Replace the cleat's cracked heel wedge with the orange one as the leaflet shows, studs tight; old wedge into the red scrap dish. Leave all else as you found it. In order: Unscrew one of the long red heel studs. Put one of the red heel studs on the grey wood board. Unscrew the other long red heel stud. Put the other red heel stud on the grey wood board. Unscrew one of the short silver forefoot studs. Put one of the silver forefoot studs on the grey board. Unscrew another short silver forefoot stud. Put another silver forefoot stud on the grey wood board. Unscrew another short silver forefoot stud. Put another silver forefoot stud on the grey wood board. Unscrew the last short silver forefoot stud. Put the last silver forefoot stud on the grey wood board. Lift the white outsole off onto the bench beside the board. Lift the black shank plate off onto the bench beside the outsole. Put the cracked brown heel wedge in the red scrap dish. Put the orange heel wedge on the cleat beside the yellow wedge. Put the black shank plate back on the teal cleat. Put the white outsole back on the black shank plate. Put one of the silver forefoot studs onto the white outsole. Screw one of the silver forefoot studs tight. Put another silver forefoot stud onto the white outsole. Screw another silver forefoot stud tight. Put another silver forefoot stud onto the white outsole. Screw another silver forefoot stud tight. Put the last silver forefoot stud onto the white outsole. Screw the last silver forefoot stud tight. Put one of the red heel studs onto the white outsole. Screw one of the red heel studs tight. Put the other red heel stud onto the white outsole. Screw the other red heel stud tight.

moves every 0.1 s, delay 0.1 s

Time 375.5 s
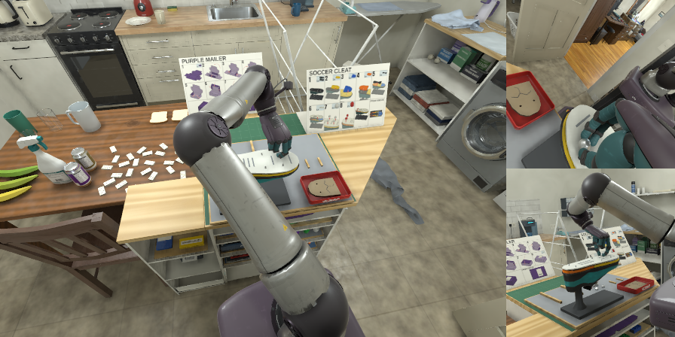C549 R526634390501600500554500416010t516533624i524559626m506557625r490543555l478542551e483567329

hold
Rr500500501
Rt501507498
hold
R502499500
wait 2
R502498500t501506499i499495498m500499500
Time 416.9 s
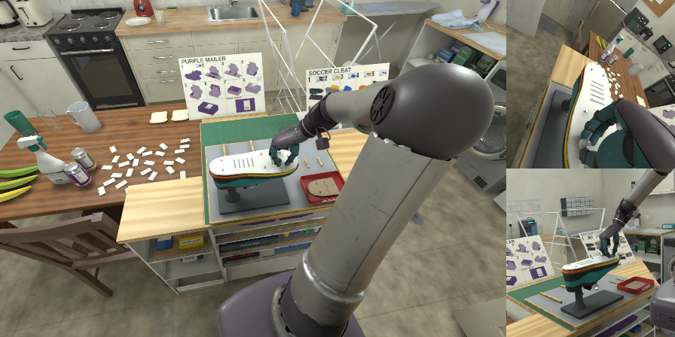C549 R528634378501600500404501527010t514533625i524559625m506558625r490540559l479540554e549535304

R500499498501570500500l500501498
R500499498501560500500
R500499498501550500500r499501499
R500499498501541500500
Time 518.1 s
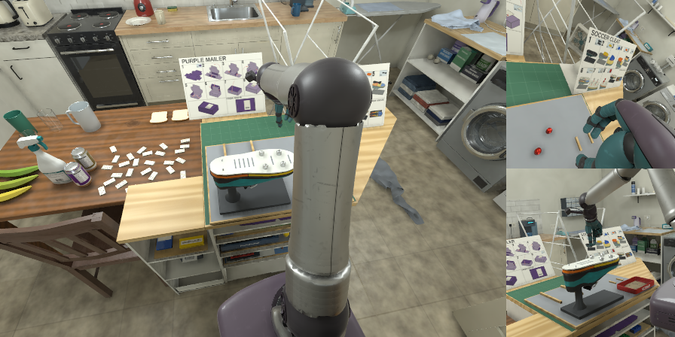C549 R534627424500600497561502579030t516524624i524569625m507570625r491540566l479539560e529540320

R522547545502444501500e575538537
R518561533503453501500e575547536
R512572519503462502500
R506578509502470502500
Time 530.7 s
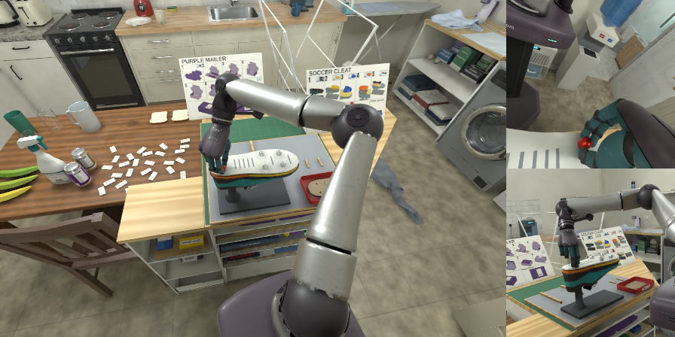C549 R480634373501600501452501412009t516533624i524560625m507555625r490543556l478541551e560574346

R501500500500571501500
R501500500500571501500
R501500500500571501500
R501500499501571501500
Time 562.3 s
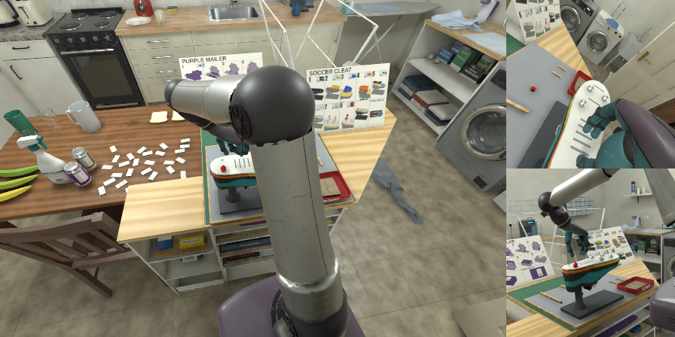C549 R491626384500600499599500515031t515524624i524570626m506570625r490540566l478539559e511540313

R540499541501435500500
R540499541501435500500
R539499540501437500500
R536499536501441500500
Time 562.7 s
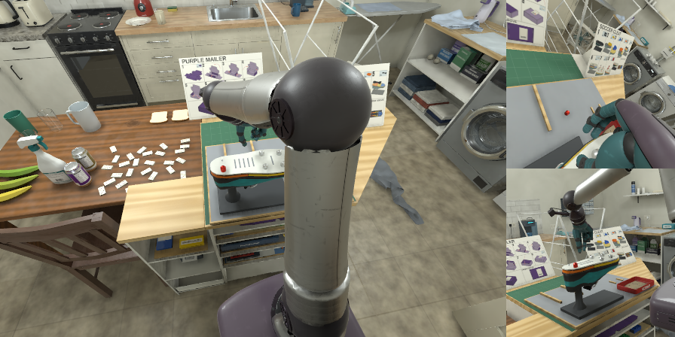C549 R503626398500600498564502577031t515524624i524570626m506570625r490540566l478539559e522534305

R533499533502447500500
R531498531502452501500e544504511
R530498531502454501500e555510519
R530498531502455501500e567518525
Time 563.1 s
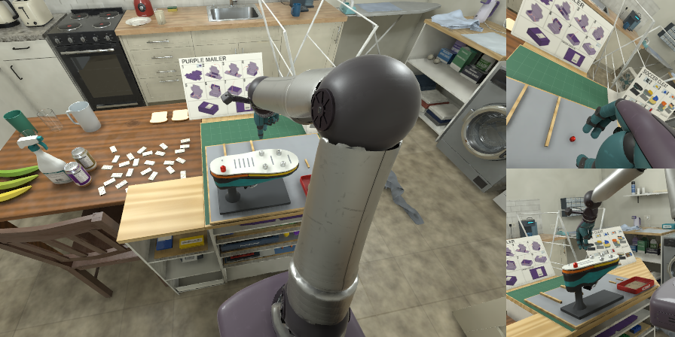C549 R513626408501600498509502600031t515524624i524570626m506570625r490540566l478539559e533534305

R530498531502454502500e579530530
R532499533502450502500e590547537
R534504535501446503500
R534518534501442503500
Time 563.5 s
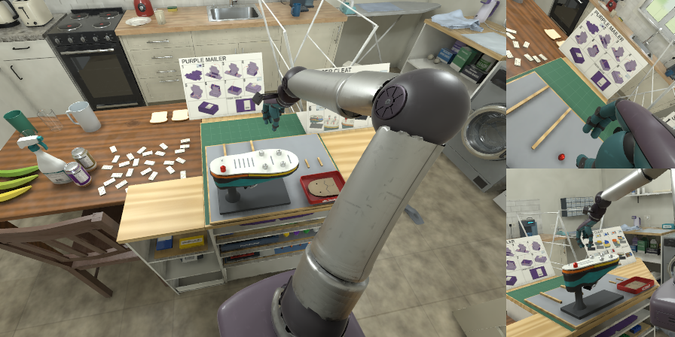C549 R522627419503600498457503590031t515524624i524569626m506570625r490540566l478539559e556541315

R530536529501443503500
R521558519501451502500
R512574509501459502500
R504583502500466501500
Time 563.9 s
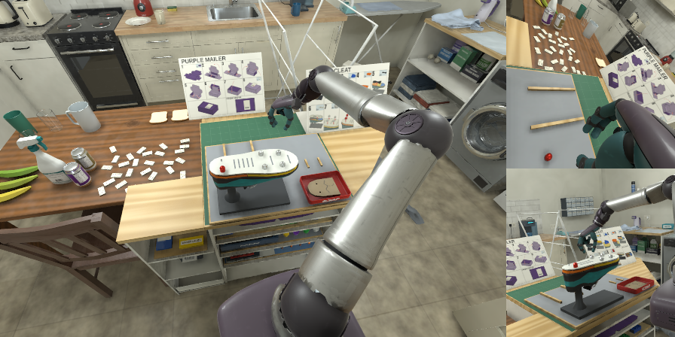C549 R530639428501600500413501550031t515524624i524569626m506570625r490540566l478539559e577568331

R501583499500470501500
R499577498500474500500
R499566498500480500500
R499550498501487500500
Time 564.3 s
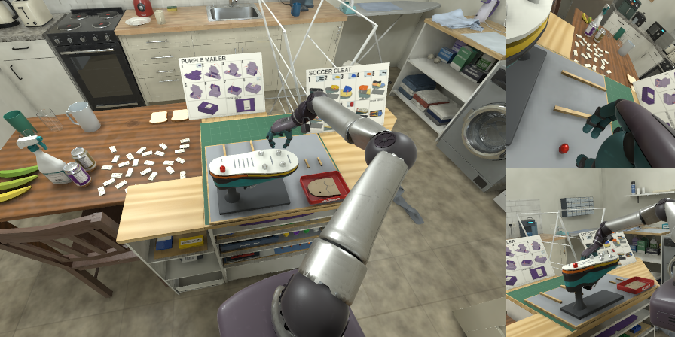C549 R531666428500600500402500519031t515524624i524569626m506570625r490540566l478539559e580590343

R500535498
R500519498
hold
hold
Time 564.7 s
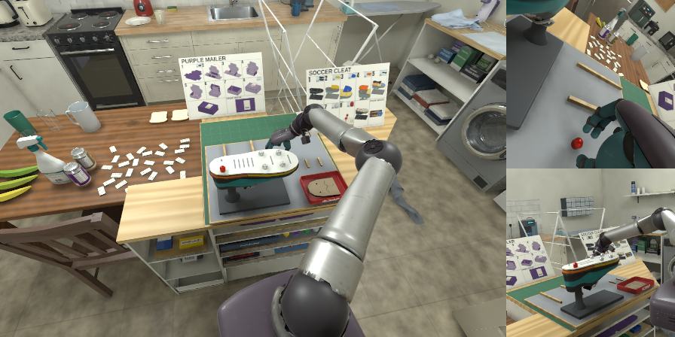C549 R531677428500600500401500510031t515524624i524569626m506570625r490540566l478539559e578599346

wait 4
R499499499
hold
hold
R496503498t500501500i499498499e500504501
R494508497t501506499i499495499m500498499r500500499e500507502
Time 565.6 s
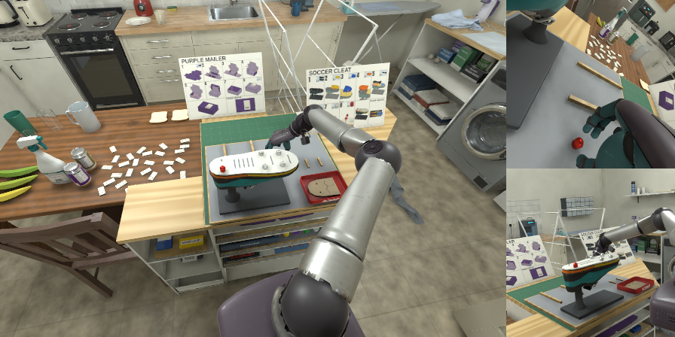C549 R531677428500600500401500511031t515524624i524569626m506570625r490540566l478539559e578599347

R494514497t500503500i500498500m500499500r501500500e500510502
R495517497t501508498i500496499m500497499r500500498l501500499
R497516498t500498501i500502501m500500501r500500501l501500501
R498513499
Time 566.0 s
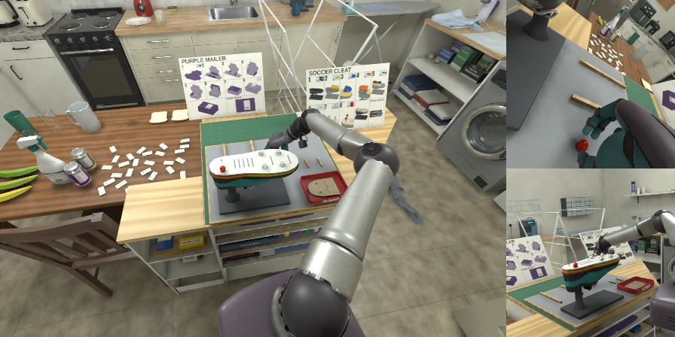C549 R529682427500600500401500511022t516530623i524565625m506568624r490540565l479539559e578602347

Ri500503501r500500501l500500501
hold
hold
hold
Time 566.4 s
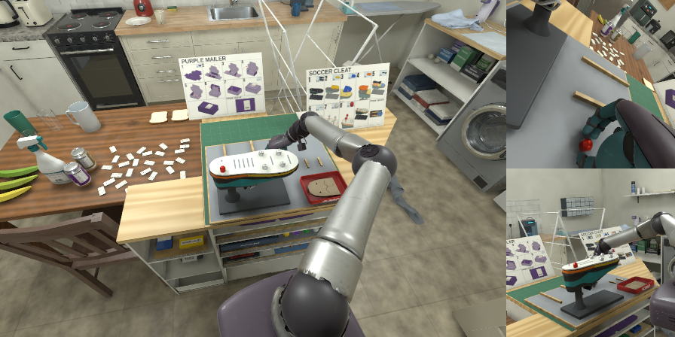C549 R529685428500600500401500511027t515526625i523568626m506569625r490540566l479539560e578604348

Rt500506500i500494500m500495500
hold
Rt500507500i500493500m500495500
Rt500506500i500493500m500495500
Rt500506500i500493500m500495500
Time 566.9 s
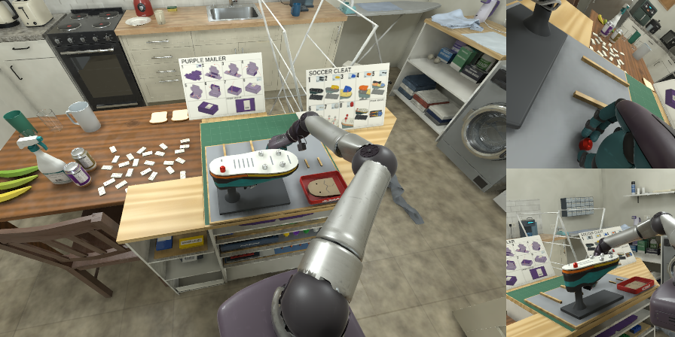C549 R529685428500600500401500511017t515530625i524562626m506563625r490540566l479539560e578604348

Rt500507499i500493499m500495500
Rt500504499i500494499m500495500
Rt500507498i500497499m500499499
Rt500512496i499496498m500497498r500500498l500500499
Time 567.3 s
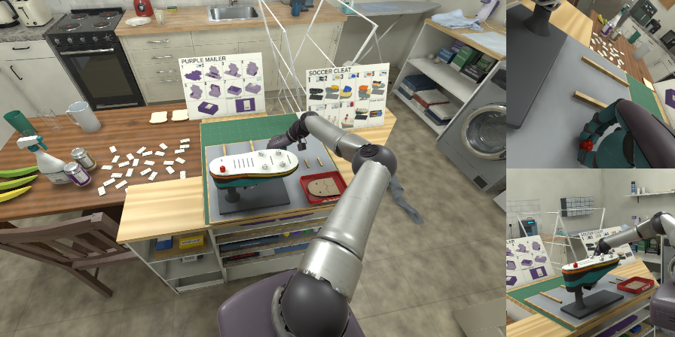C549 R529684428500600500401500511011t515531626i524556626m506559626r490540566l479539560e578604348

Rt501517495i498495498m500496497r500500497l500500497
R500500498500500500500i498494497m499494497l501500497
Ri498493498r500500497
Rt502514496r500500497l501501498
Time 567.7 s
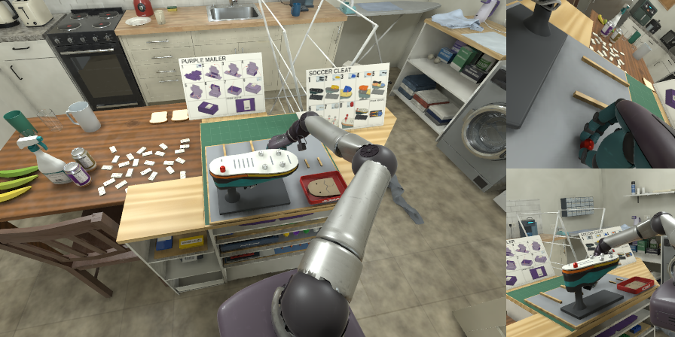C549 R529685428500600500401500511009t515534625i524556625m506560625r490540563l479539557e578604348

Ri499494498l501500498
R499500499r500500497l500500498
Rr500500497l500500498
hold
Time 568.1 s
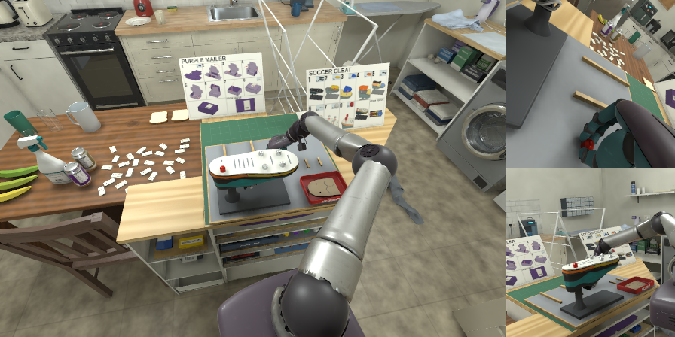C549 R529685427500600500401500511009t515534625i524555625m505560625r490540560l479540555e578604348

Rr500501497l500501498
R499496499
R499489499
R499477498500499500500r499501499l500501499
R499462497500498500500
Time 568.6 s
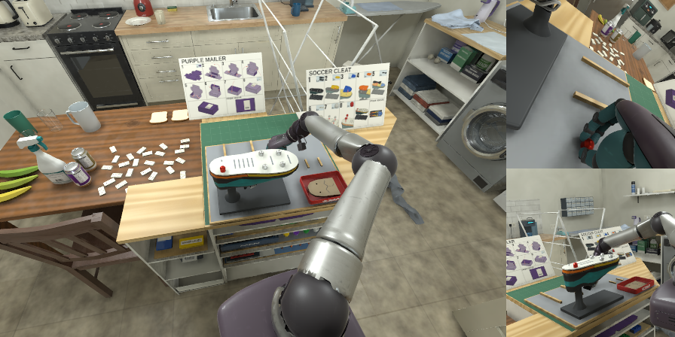C549 R529684427500600500401500510009t515534625i524555625m505560625r490541557l479541552e578603347

R497447496500496500500
R494432494500493500500r500502499l500501499
R492422493500490500500
R490416491500488500500e488467496
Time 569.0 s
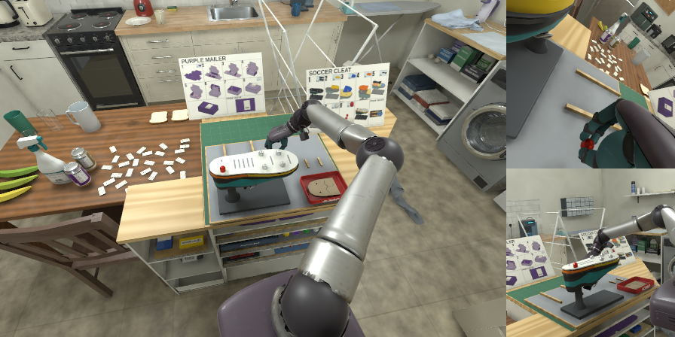C549 R528669427500600500400500507009t515534625i524556625m505560625r490542556l478542551e578595346

R486417487500485500500
R478420481499479500500
R468429471499471500500
R456442461499463500500
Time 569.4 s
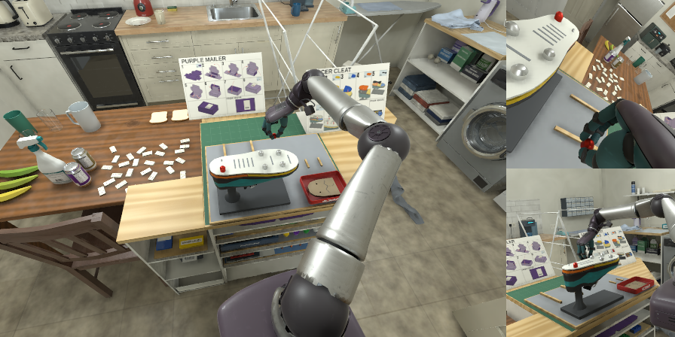C549 R524642423500600501400500490009t515534625i524556625m505560625r490543556l478542551e573584344

R447459453500457500500
R441475448500453500500
R439488445499451500500e466496513
R438496444499450500500e464500514
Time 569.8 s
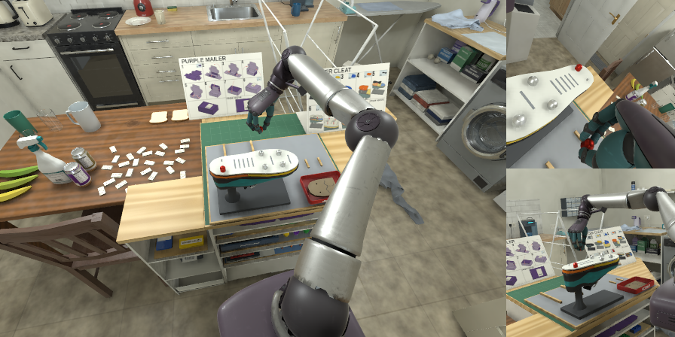C549 R509627410500600501414500449009t515534625i524556625m505560625r490543556l478542551e564577346

R440499445499452500500e462501514
R442500448500454500500e459500513
R450502454500458500500
R461507464500464500500
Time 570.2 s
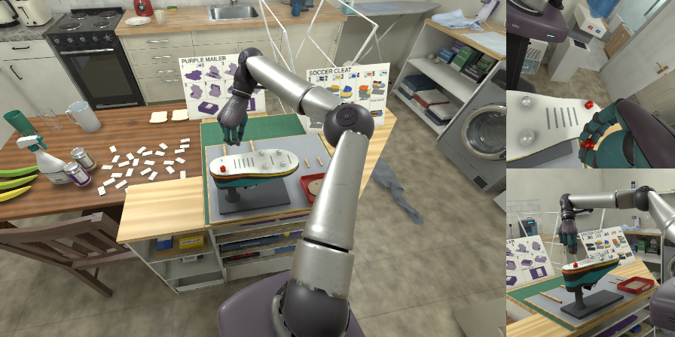C549 R489626393500600500454500411009t515534625i524556625m505560625r490543556l478542551e553576350

R474512475499472500500
R487516487499480500500
R495514494499487500500
R499509497
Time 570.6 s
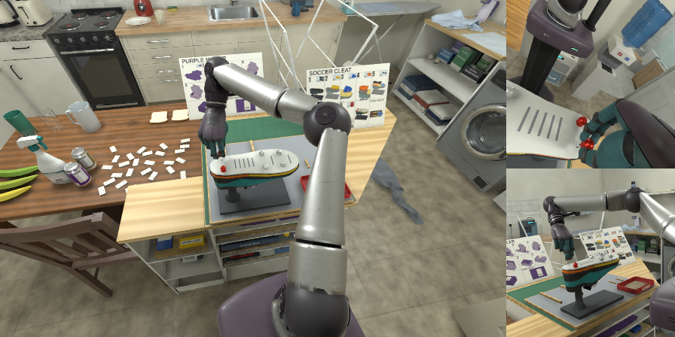C549 R479629384500600500487500401009t515534625i524556625m505560625r490543556l478542551e544578353

R500503498500497500500
R501501499
R501500499
hold
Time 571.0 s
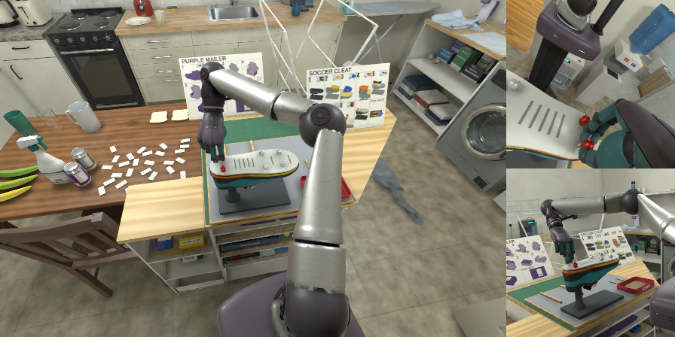C549 R478631383500600500493500400009t515534625i524556625m505560625r490543556l478542551e542579353

hold
hold
hold
R502500499
Rt500513496i498493498m501493497
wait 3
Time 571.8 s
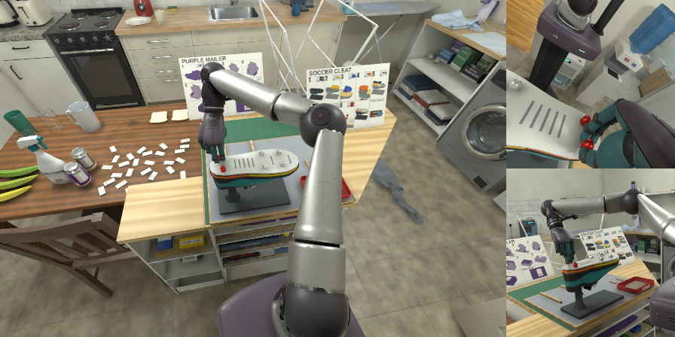C549 R479632383500600500493500400009t515534625i524555626m507560625r490543556l478542551e543579353

R503500499
R504501499
R504501499
hold
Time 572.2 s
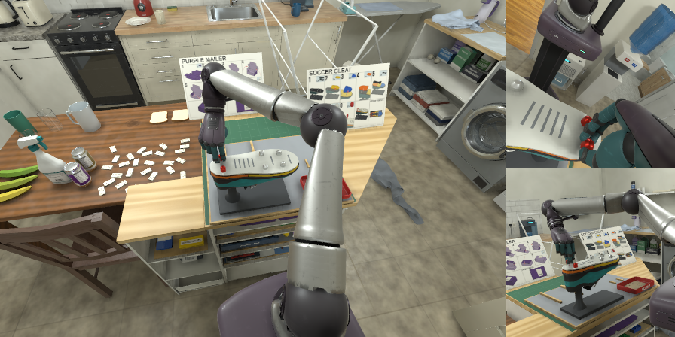C549 R479632383500600500493500400009t515534625i524555626m507560625r490543556l478542551e543579353

R502501499
R501501500
R500501499t502513496
hold
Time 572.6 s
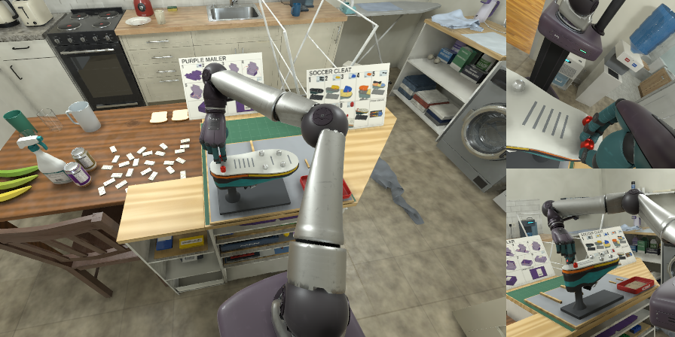C549 R480632383500600500493500400009t515534625i524555626m507560625r490543556l478542551e543579353

R500500498
R501500498
R502500498
hold
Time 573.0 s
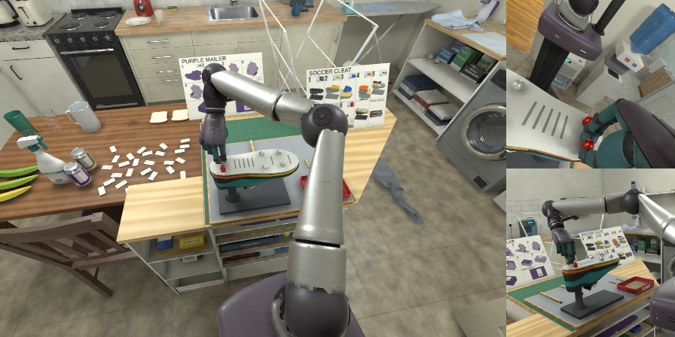C549 R480632383500600500493500400009t515534625i524555626m507560625r490543556l478542551e543579353

R502500500
hold
R500500500
hold
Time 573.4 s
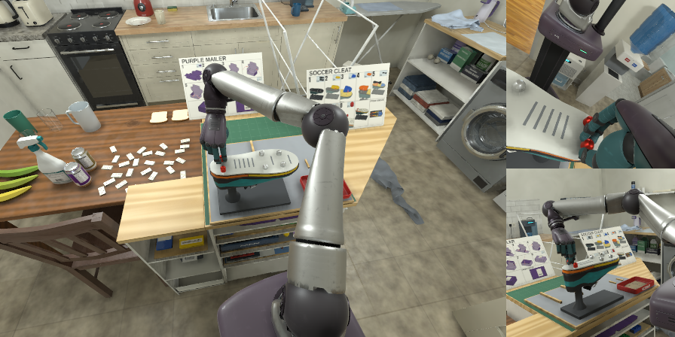C549 R480633383500600500493500400009t515534625i524555626m507560625r490543556l478542551e544579353

R500500499
hold
hold
hold
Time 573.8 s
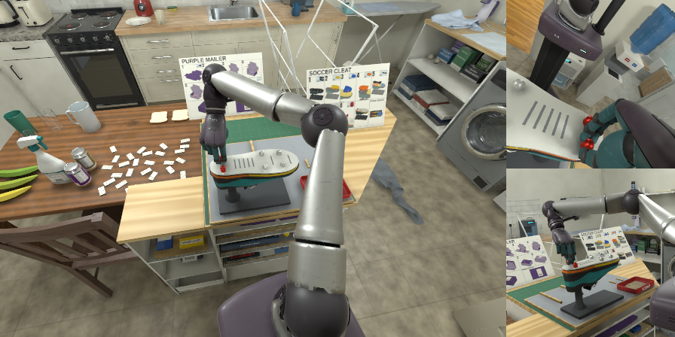C549 R480633383500600500493500400009t515534625i524555626m507560625r490543556l478542551e544579353

R501501499
hold
R501502499500501500500
R501502499500506500500
R500501499500514500500
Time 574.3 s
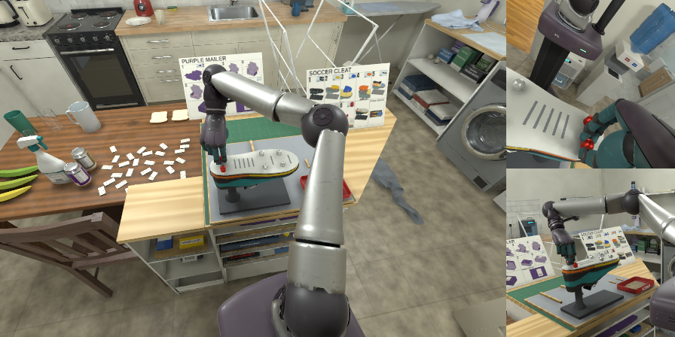C549 R480633383500600500493500400009t515534625i524556626m507560625r490543556l478542551e544579353

R501501499501531500500
R500501498501549500500e541487484
R500500498501562500500
R500500498500569501500
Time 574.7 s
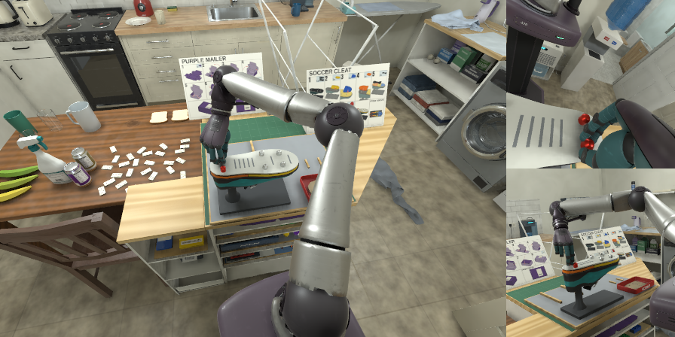C549 R480634383501600501458501409009t515534625i524555626m507560625r490543556l478542551e550577351

R499500498500571501500
R499500499500571501500
R499500499500571501500
R498500499501571501500
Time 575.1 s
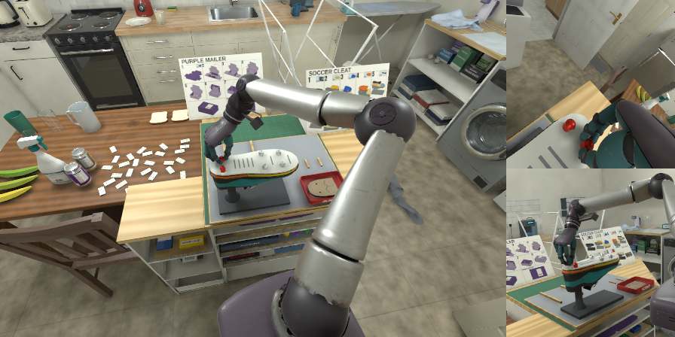C549 R479634383502600500406501465009t516534625i524555626m507560625r490543556l478542551e565566339

R498500499501571501500t502512497i498494498
R498501500501569501500t502510497i499495498m499495498
R499501500501561501500t502512497m499495498
R500500500501552501500t502514496
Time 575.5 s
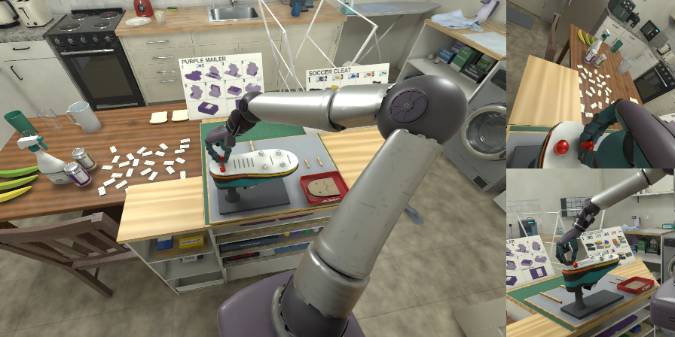C549 R478634383501600499409502542009t515532625i524554625m506559625r490543556l478542551e560546319

R500500500502544500500t503515496m500494498
R500500500501540500500e442479463
R500499500501537500500t502514496i498495498
R499499500501535500500
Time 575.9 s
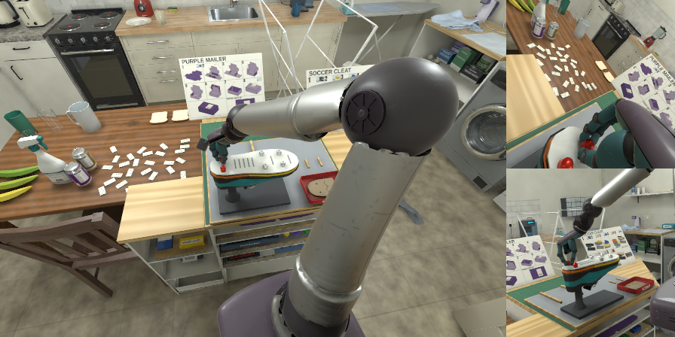C549 R479634383501600499441501581009t516533625i524554625m506559625r490543556l478542551e540533304

R499499500501534500500
R500500500501535500500
R500500500501539500500
R500499501501543499500
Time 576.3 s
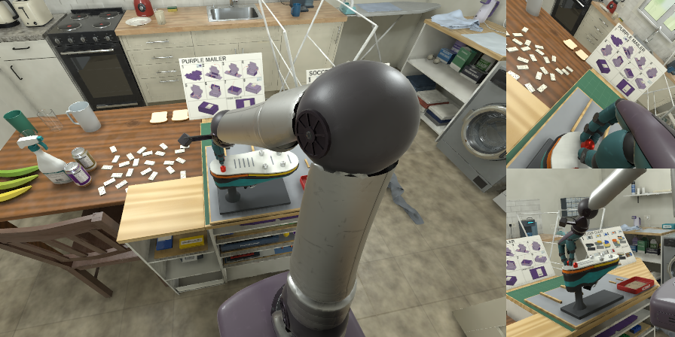C549 R478634383499600499477501597009t516533625i523555625m506559625r490543556l478542551e527531296

R500499501501549499500
R500499502501557498500
R501500502501564498500e462514525
R501500502501569498500
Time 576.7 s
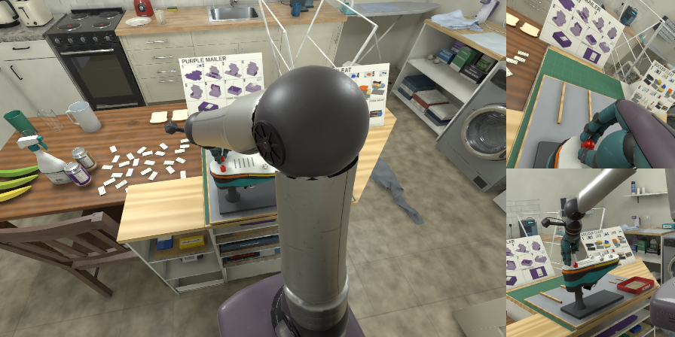C549 R478634384499600499533501594009t516533625i523555625m506559625r490543556l478542551e517532296

R501500502501570498500
R501500501500571498500
R502499499499571499500t500514496i500498499
R502499498499571499500
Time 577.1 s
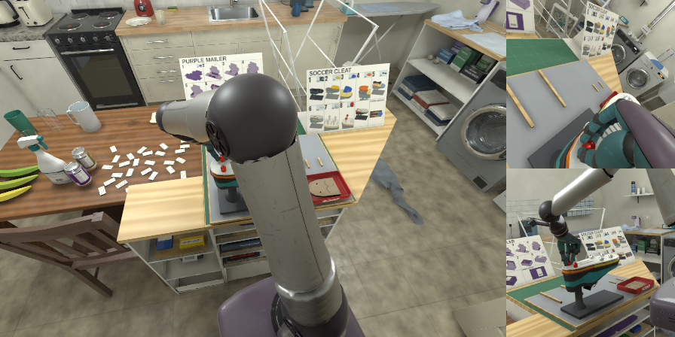C549 R479634385499600501590500544006t518535625i523552624m506559625r490543556l478542551e505538306

R502500498499570499500t498512496m500492496
R502500498499570499500e481536541
R501500498499562499500
R500499498498542500500t497511496m499492497
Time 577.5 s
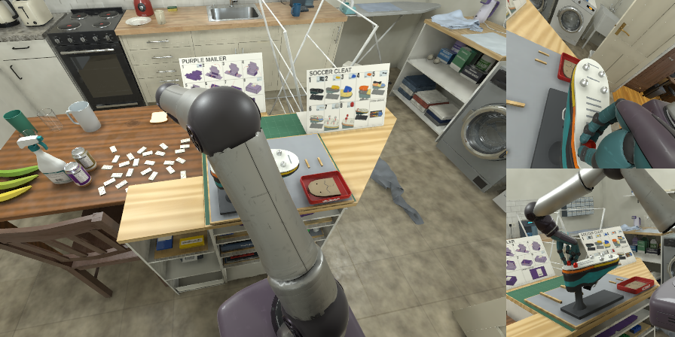C549 R480634384500600502594501467006t517536625i523552624m507561625r490543556l478542551e495549318

hold
hold
hold
Ri500499500m499490495
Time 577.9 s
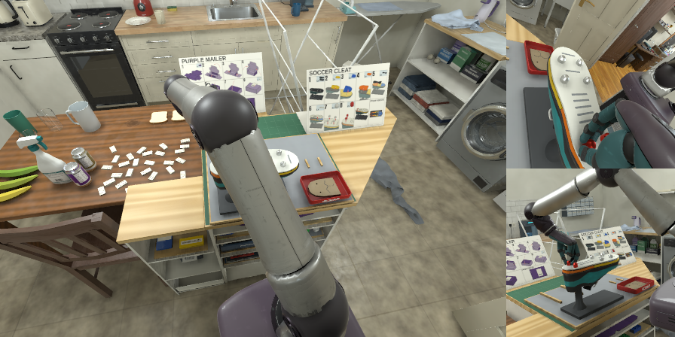C549 R480634384500600500582500442006t517536624i523552624m507562626r490543556l478542551e494554324

Rt498509497m499491496
R499499497t499504499i500499500m500496499
R498498496500499500500t500499500i500501500m500501501
R498498496500495500500t500497500i500503500m500503500
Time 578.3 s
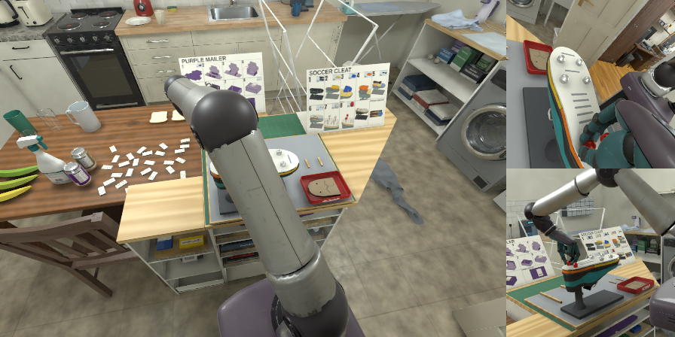C549 R480634384500600500582500442007t517535625i524552625m507562626r490543556l478542551e494554324

R498499496500488500500t499496500i500505500m500505500
R499499497500472500500t498494500i501510500m500506499r500498503l501498502
R500500497499453500500i500510500m500502500r500497504l500499502
R501499498499439500500t499497500i499510500m500499500r500498506l500499504
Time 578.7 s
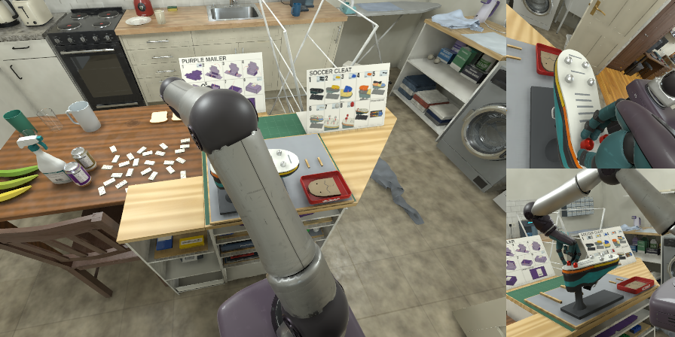C549 R479633383500600500593500464021t516529625i525563625m507568626r490541558l478541552e495550319

R501499498500432500500i499503501m500497500r500499503l500499503
R501499499500429499500r500500502l501497504
R500499499500428499500i500498501r500500502l501498503e535469464
R500499499500428499500i500498500l501499504
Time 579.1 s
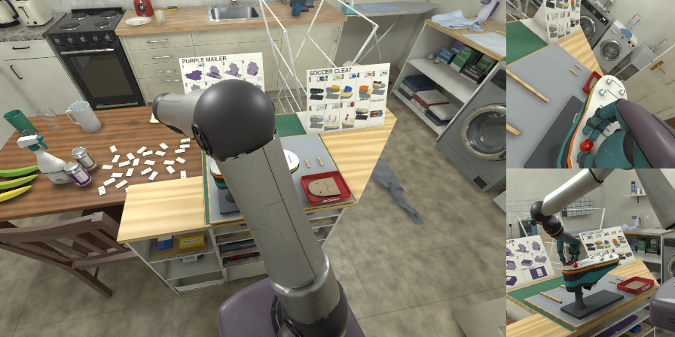C549 R479633384500600500592500538022t516528625i524566626m507565626r490540562l479539557e502540308

R500499499500428499500r500500502
R500499498500428500500r500500502
R500499497500429500500r500500502
R501499497501436500500r500500502
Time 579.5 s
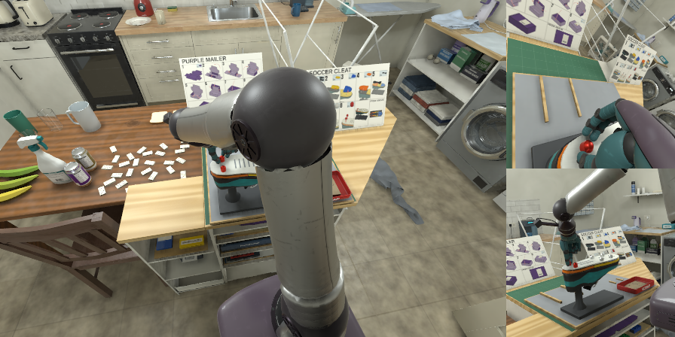C549 R479634384500600499546501589022t516528625i524565626m507565626r490540564l479539559e512534300

R501499498501444500500
R501499499501452500500
R501498500501457500500
R502498500501460501500
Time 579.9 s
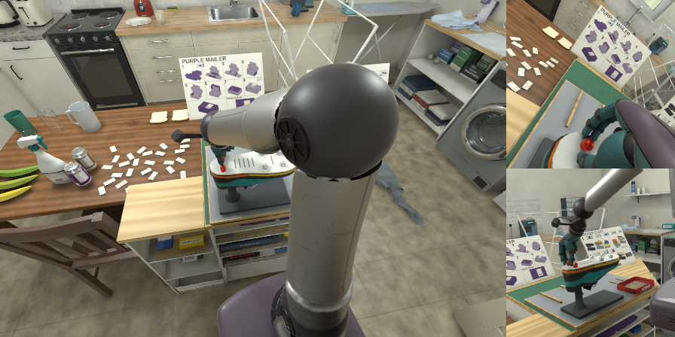C549 R479634383501600498486502599022t516528625i524565626m507565626r490540566l479539559e523531295

R502498500501462501500
R502499500501464501500
R501499501501462501500e552512530
R501499500500458501500
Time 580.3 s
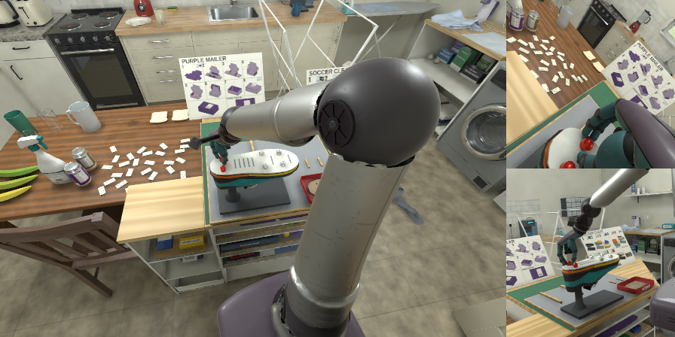C549 R479634383502600499446501584022t516528625i524565626m507565626r490540566l479539559e533532299

R501498500500454502500
R501497500500447502500
R501497500500439502500
R501497500500434501500
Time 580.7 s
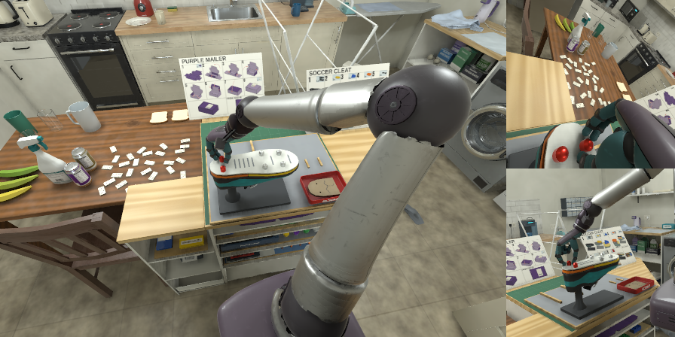C549 R479634383502600500411501546022t516528625i523564626m507565626r490540566l479539560e552539312

R502498500499431501500
R502499500499429501500
R501500499499429501500
R501501499499429500500
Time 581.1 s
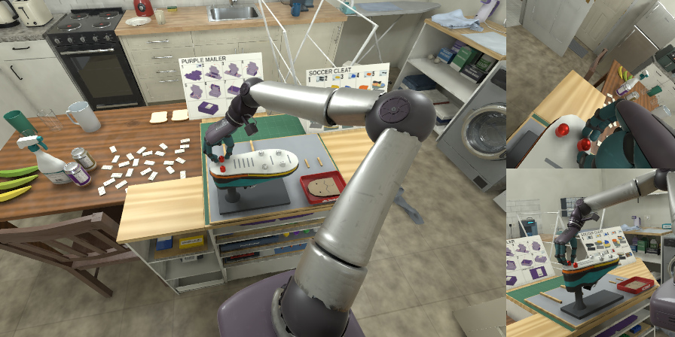C549 R479633383500600501404501471022t516528625i524564626m507565626r490540566l479539560e565558332

R501501499499429499500
R501501499499429499500
R501501499499429498500
R500501498499442498500
